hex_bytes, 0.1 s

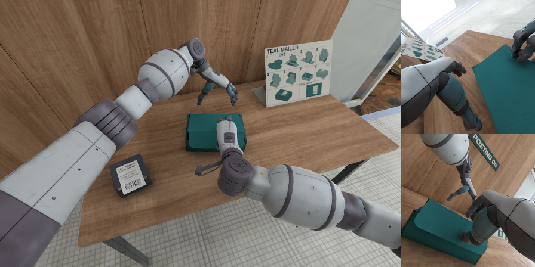R 85 531 478, 4 76 65, 6 -65 76, 48, tips 22 24 153, 30 92 154, 6 92 155. L 75 531 678, -1 100 -10, -100 -2 -4, 119, tips 22 22 147, 30 -138 149, 6 -139 150. Base. Head 2 48. Camera 1451, 0 74 67, 100 0 0

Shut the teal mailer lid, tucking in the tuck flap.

8008008008008008009B28008008008008008008008008008017F08BD800800800000800800800800800800800800800800800800800800
